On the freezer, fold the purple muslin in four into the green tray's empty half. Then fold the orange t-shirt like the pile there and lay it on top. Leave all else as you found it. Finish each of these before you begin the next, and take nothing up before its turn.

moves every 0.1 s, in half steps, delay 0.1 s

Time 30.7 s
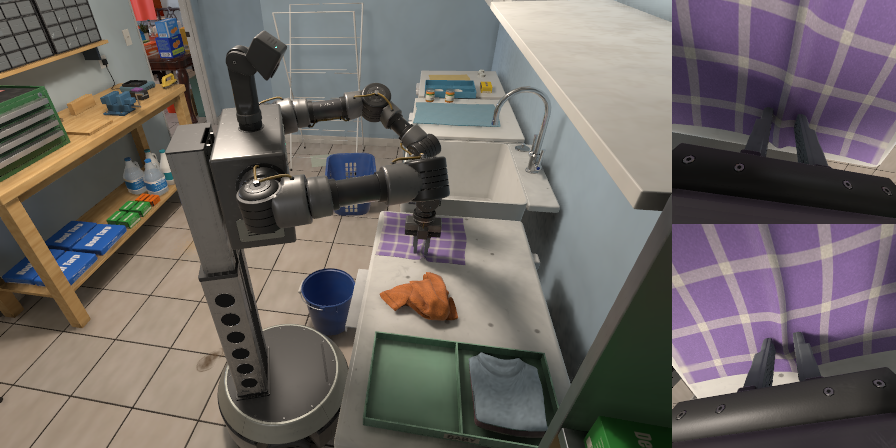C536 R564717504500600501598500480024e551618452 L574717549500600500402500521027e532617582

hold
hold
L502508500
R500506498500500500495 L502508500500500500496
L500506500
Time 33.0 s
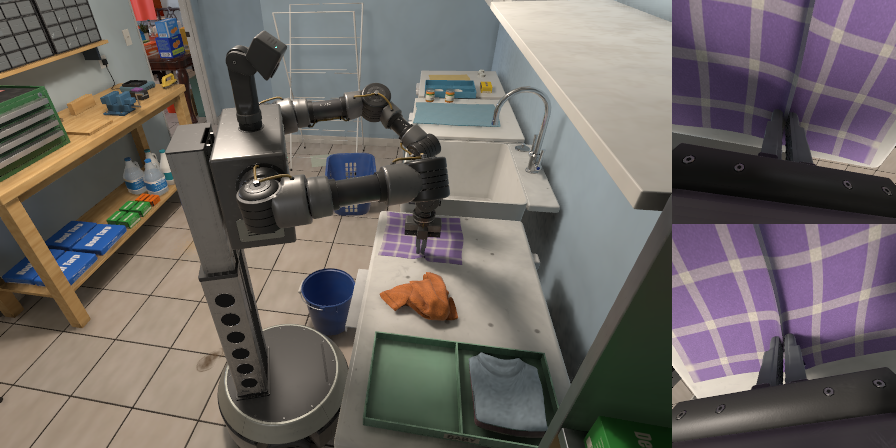C536 R564717504500600501598500480005e551618452 L574717549501600500402501521006e532617582

R502508500500500500497 L500508502500500502507
R500506498500500500497
L500506500500500500490
R500508500500500500505
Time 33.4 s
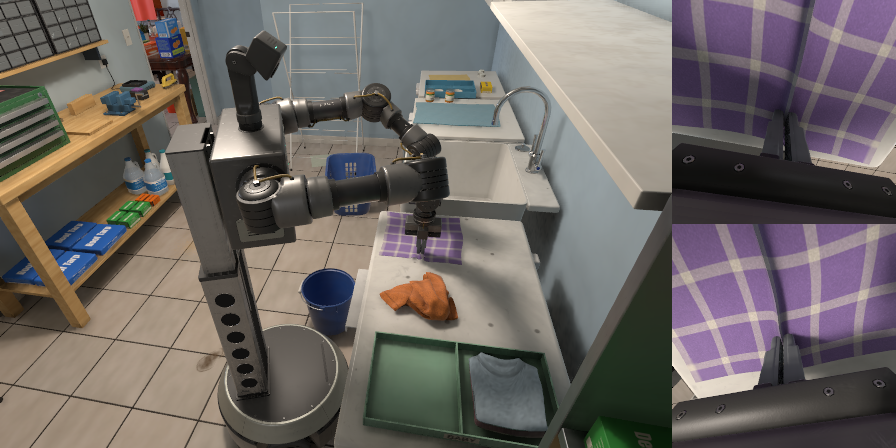C536 R564717504500600501598500480002e551618452 L574717549500600499402500521002e532617582

R500506500500500500495
R500506500
L500508500
hold
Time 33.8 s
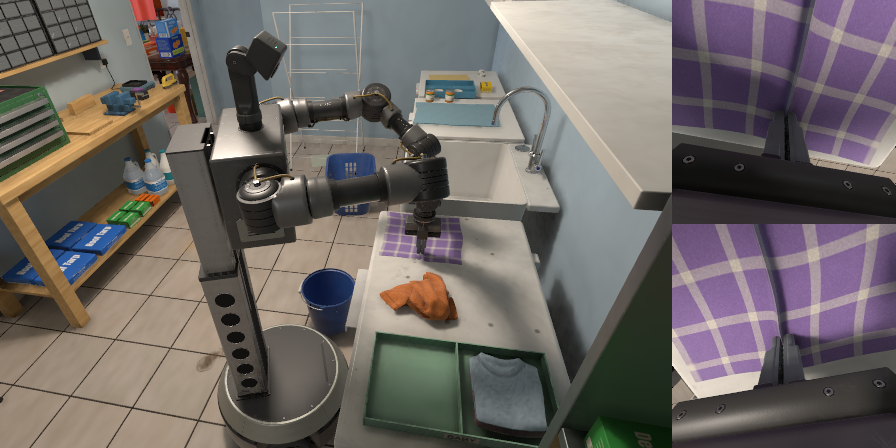C536 R564717504500600501598500480002e551618452 L574717549501600500402501521002e532617582

L500506500
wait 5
R502492500 L500492502
R502478498 L500478502
R502466500 L500466500
R498462500 L498462500
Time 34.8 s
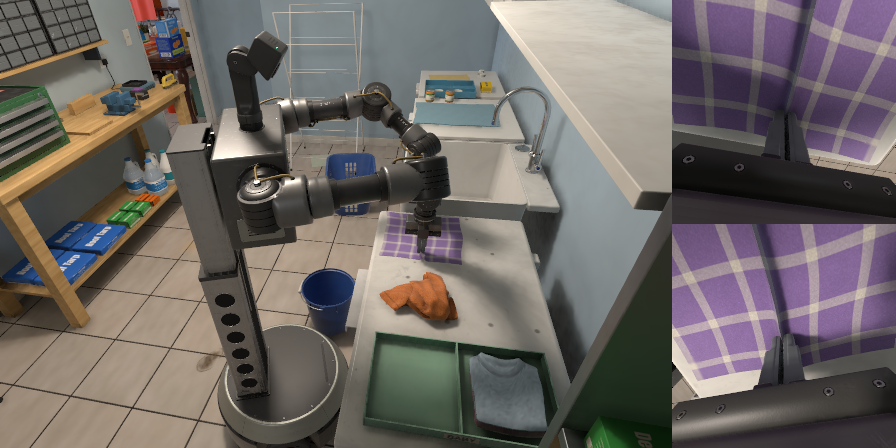C536 R565716504500600501598500480002e551617452 L574716549501600499402501521002e532615583

R498460498 L498462500
R498462498 L500462500
R500462500 L502462500
R502464500498500500500 L502462500502498502500
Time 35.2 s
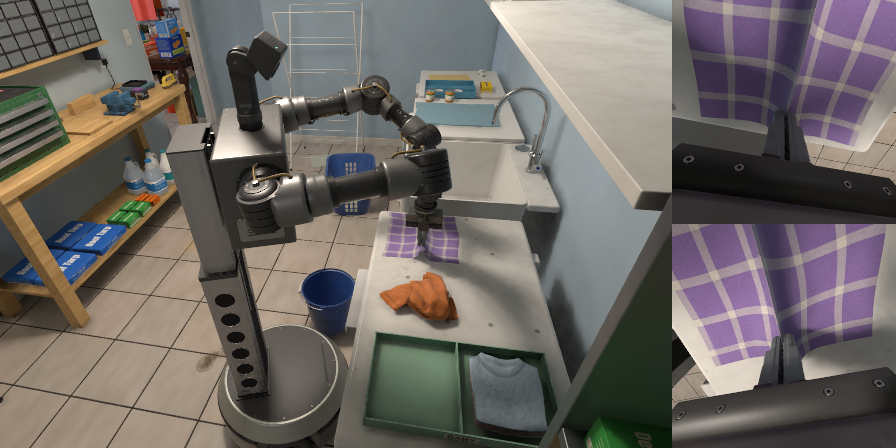C536 R564708504500600501598500480002e551612450 L574708549501600499402501521002e531610584

R500464500 L500462500
R498462500 L498464502
R500462500e495466495 L498462502
R500464498 L500464500
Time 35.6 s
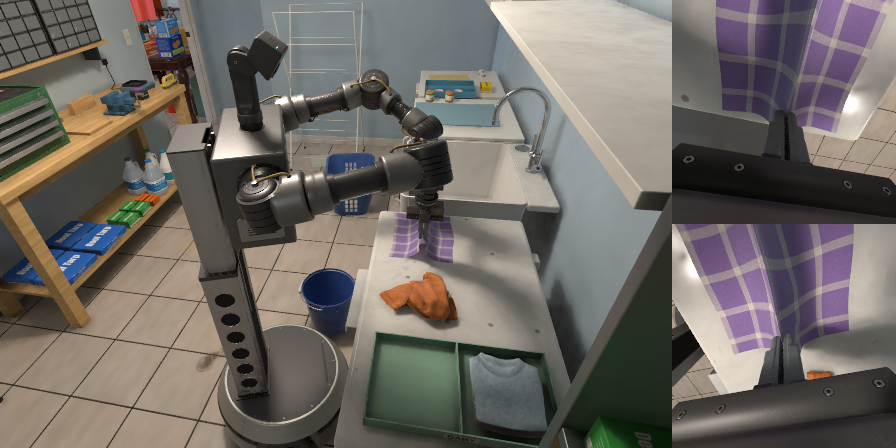C536 R565701504500600500598500480002e550607450 L574701549500600500402500520002e530605584

R500464500 L502462500
R500464500 L500464500
R500462498 L500462500
R500462500 L500462502
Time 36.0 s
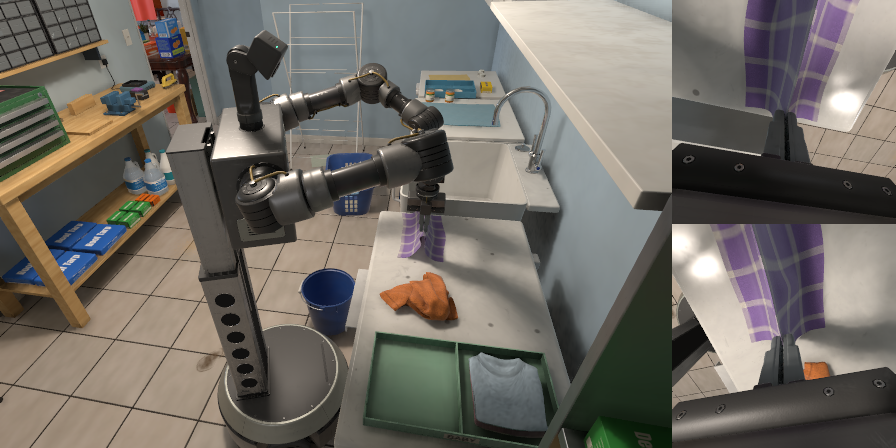C536 R565694504500600500598500480002e549601449 L574693549500600500402500520002e529601584

R500462500 L498464502e492470499
R498464500 L500464502
R500462498 L500462500
R500462498e487464502 L500462500
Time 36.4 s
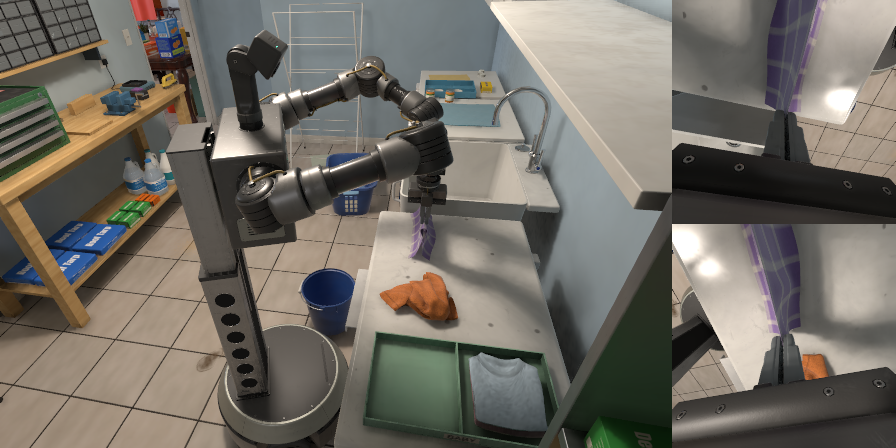C536 R565686504500600500598500480002e548596449 L574686549500600500402500520002e528595584

R500462498e485458505 L500462500
R500464500e485460505 L500464502
R500476500 L500476502
hold
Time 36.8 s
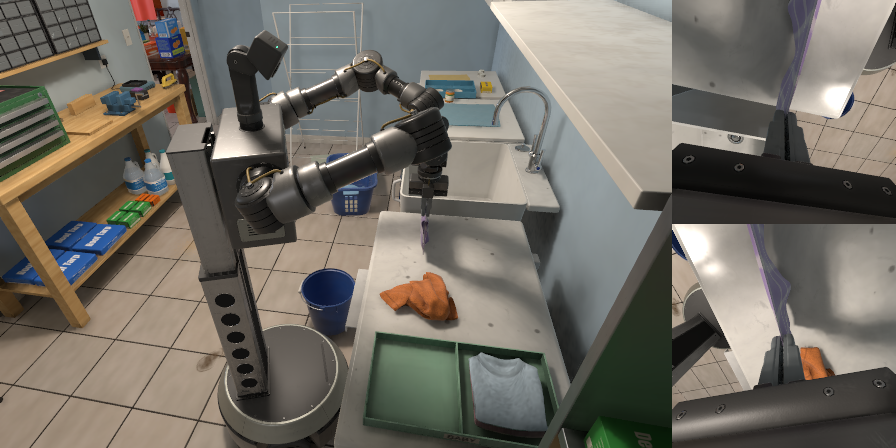C536 R565679504500600500598500480002e545589449 L574679549500600500402500520002e526590584

hold
hold
hold
hold
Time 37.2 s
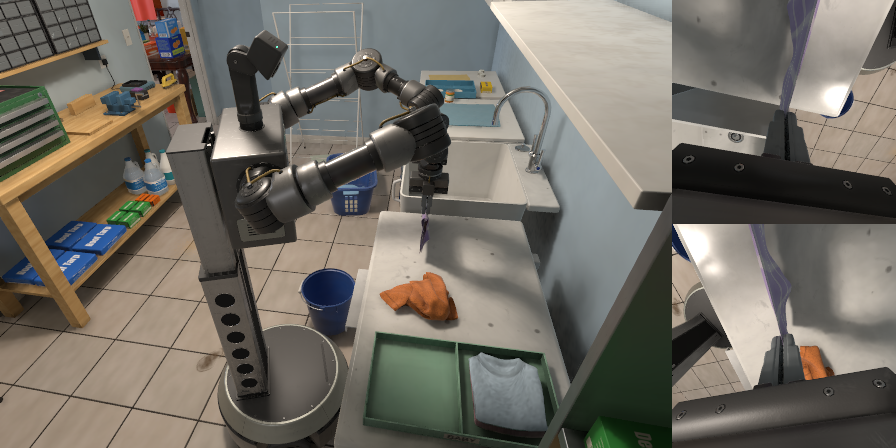C536 R565677504500600500598500480002e545588449 L574677549499600500402499520002e526590584

hold
hold
hold
hold
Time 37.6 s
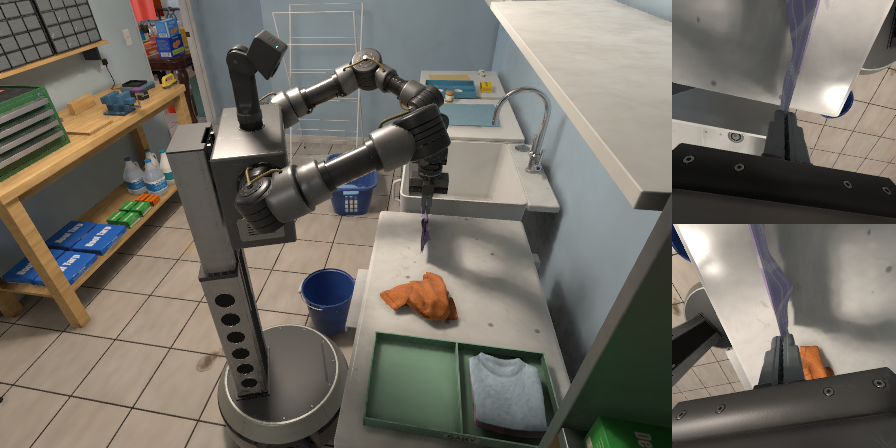C536 R565677504500600500598500480002e545588449 L574677549500600500402500520002e526590584

R498500500
hold
hold
hold
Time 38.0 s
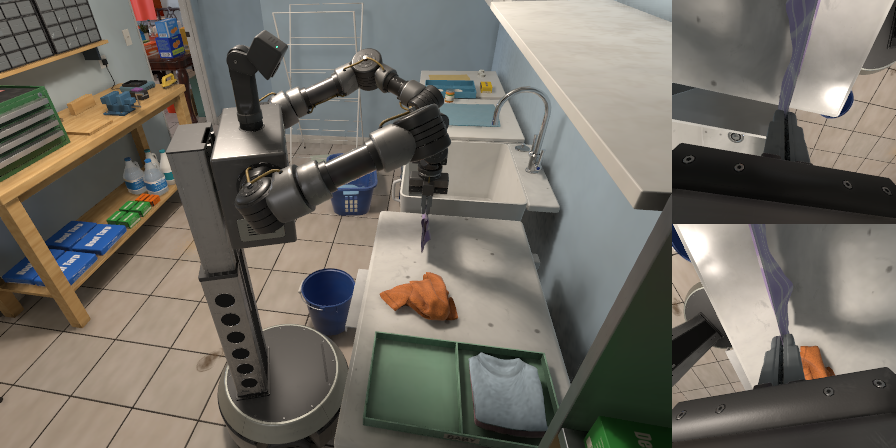C536 R565677504500600500598500480002e545588449 L574677549499600500402500520002e526590584

hold
hold
hold
R511500486498508498500 L528500479498508498500
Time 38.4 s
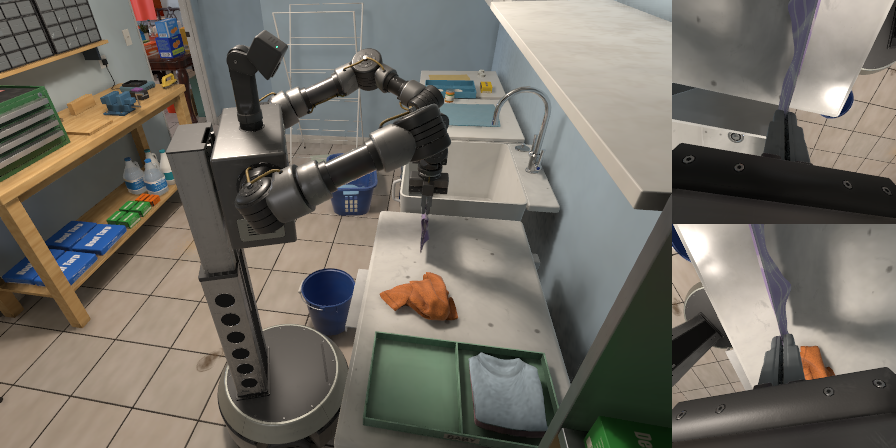C536 R565677504500600500598500480002e545588449 L574678549499600500402500520002e526590584

R523500472497514495500 L557500455497514493500
R529500464495518493500 L571500441497520493500
R529500464497520493500 L567500443497520491500
R521500471497520493500 L562500450497520491500
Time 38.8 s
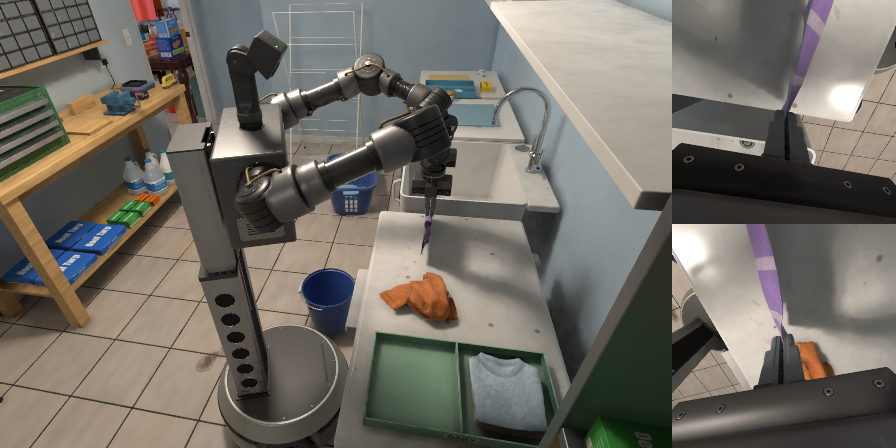C536 R568678500503600498596497472002e545588447 L583677543502600498404502527002e528592573

R518500477497520493500 L556500457497518491500
R513500482495518493500 L549502462495518491500
R514502480495518493500 L547502466495520491500
R513502482495518491500 L542502469497520491500
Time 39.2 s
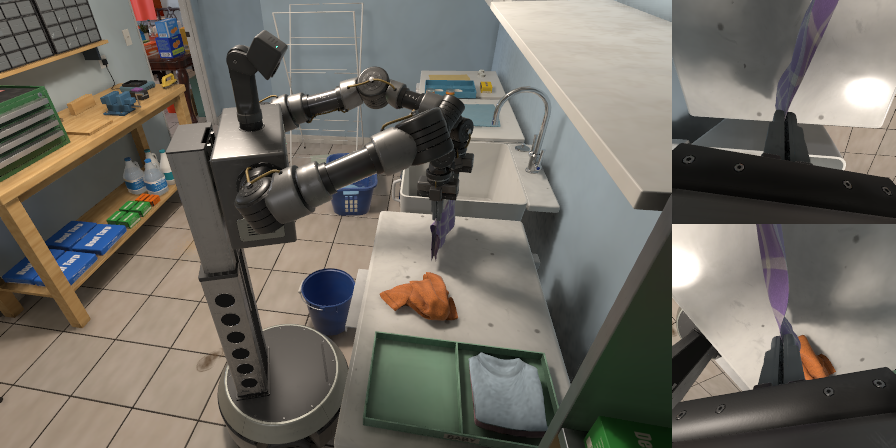C536 R572678495507600495591492460002e546588444 L594678533507600496408508539002e530598558

R511502486497520491500e495488503 L537502472497520493500
R506502489497520493500e490478508 L531502475497518493500
R506502491497520493500 L526502480495518491500
R503502494497518493500 L521502485495520491500
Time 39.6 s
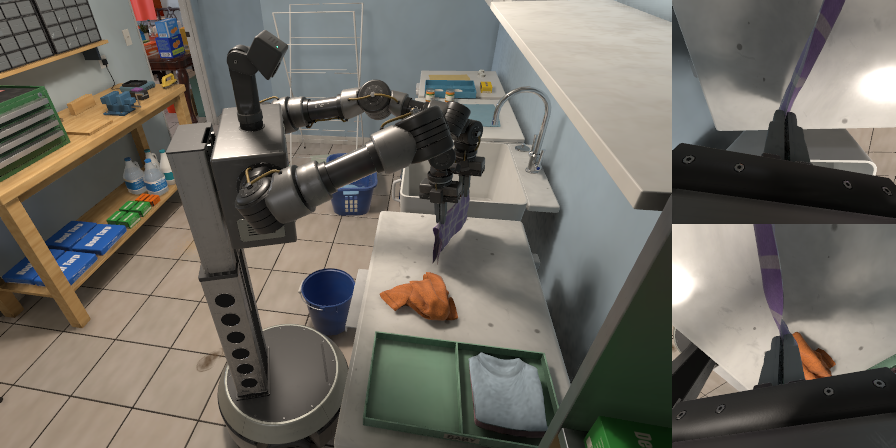C536 R574678492511599492585486448002e545586445 L602678527510599492415513551002e530604549

R503502494495518493500 L516502489495520493500
R503504496495518493500 L512504492497518493500
R501504496497518493500 L507504495497516493500
R496508501 L500508500499510496500
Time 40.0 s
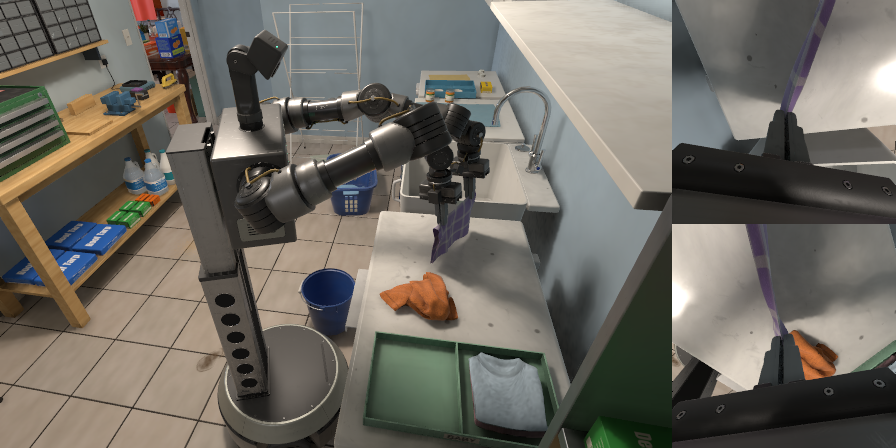C536 R575679491514598487577481439002e545586447 L605679525514598488423518562002e530605549

R491512506 L493512505498506498500
R486520512 L488520512
R483524515 L483524517
R481526517 L480526519
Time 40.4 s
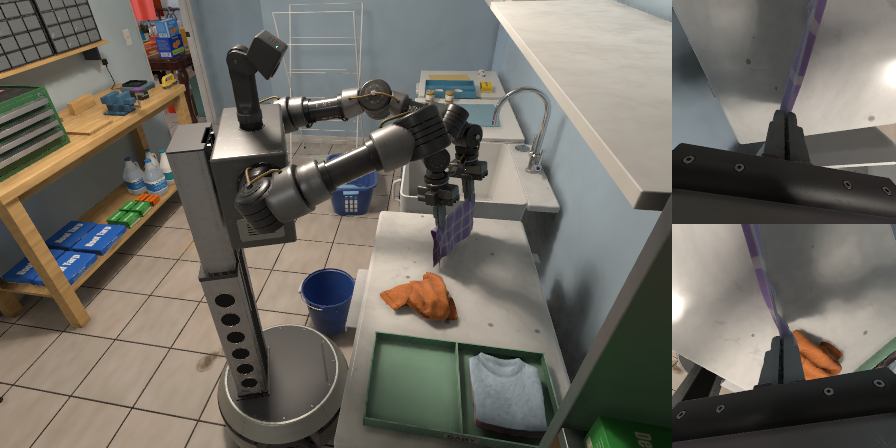C536 R574681491515598486573479435002e545588449 L604681525515598486427521565002e531604554

R479526517 L480524519
R479524517498500498500 L481524517498500498500
R481522515 L481522515
R483520515496500497500 L483520515498500498500e500504547
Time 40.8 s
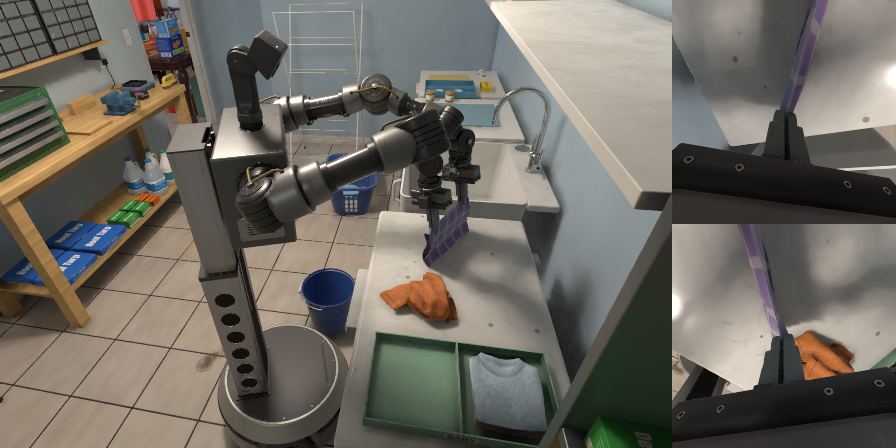C536 R570687495516598486573479435002e546592452 L601686529516598486427521565002e531603563

R483520515496500497500 L483520515496500497500e500506547
R483520513496500497500 L483520515497500495500e500506549
R483520515496500497500 L483520515
R481520515496500497500 L483520515498500498500
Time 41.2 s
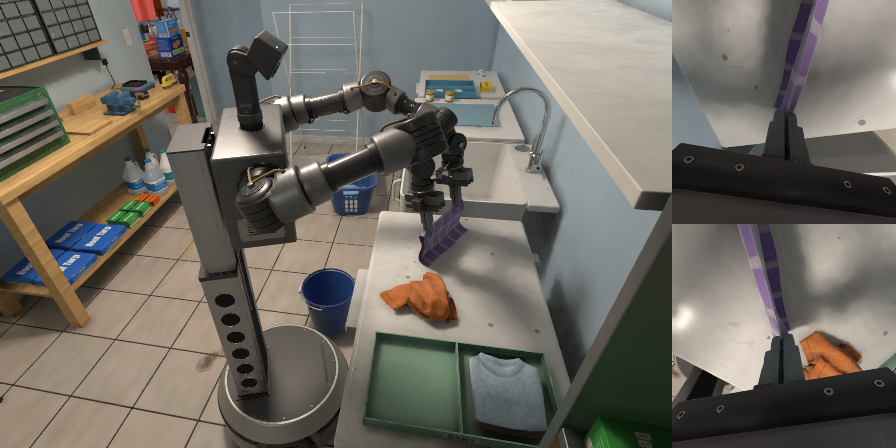C536 R567690497517597484573476436002e546594456 L598690532518597484427524565002e531604572

R481520515497502495500 L483520515496500497500
R481520515e495508528 L483518515
R481520515498500498500 L481518515497500495500
R481518515496500497500 L481520517
